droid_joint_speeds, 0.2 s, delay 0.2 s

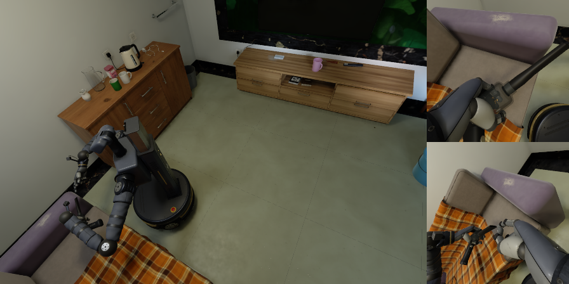R joints 63 48 -59 130 80 -46 113, 410 24 743, -31 93 -18, 84 18 -52, 0, tips 32 78 95, 28 110 121, 5 40 64, -10 37 59, -22 37 55. L joints 64 68 -52 122 85 -90 60, 424 250 642, -40 -26 -88, -90 -5 43, 14, tips 15 -28 122, 21 -62 124, 4 -53 125, -13 -58 121, -28 -72 109. Torso joints 318. Base. Camera -448 1025 1961, -7 -63 -77, -95 29 -15

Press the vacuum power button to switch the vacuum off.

[-0.06, -0.46, -0.12, 0.04, -0.64, -0.22, 0.56, 1.00, 0.000, 0.000, 0.000, 0.000, 0.000, 0.000, 0.000, 0.000, 0.000, 0.000, 0.000, 0.000, 0.000, 0.000, 0.000, 0.30, -0.73, -0.22, -0.04, -0.54, -0.49, 1.01, 1.00, 0.000, 0.000, 0.000, 0.000, 0.000, 0.000, 0.000, 0.000, 0.000, 0.000, 0.000, 0.000, 0.000, 0.000, 0.000, 0.001, 0.000, 0.000, 0.00]
